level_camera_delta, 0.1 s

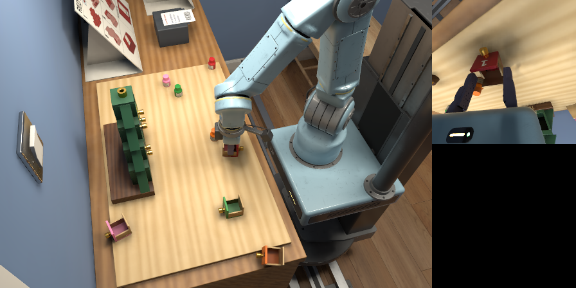R 41 823 613, 1 100 0, -1 0 -100, 49. Camera 1678, 0 79 61, 100 0 0

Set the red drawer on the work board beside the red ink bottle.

R500517500500499500500
